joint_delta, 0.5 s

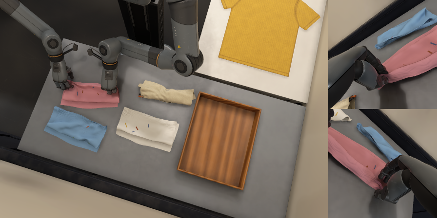R joints 34 69 -102 106 -37 -36 124, 385 -200 30, 5 8 -100, 97 23 7, 29, tips 17 24 124, 26 70 124, 6 69 124, -15 70 121. L joints 36 30 -102 105 -9 -87 126, 365 -3 51, 9 -5 -100, -97 -24 -7, 0, tips 16 -35 124, 24 -51 125, 6 -51 125, -13 -47 121. Torso joints 820. Base. Camera 603 350 1165, -19 -6 -98, -30 95 0

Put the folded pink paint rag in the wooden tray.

R511525499539522494477523t500488500i501511500m500512500r499512500 Lt504473489i499517492m500508496r500500500
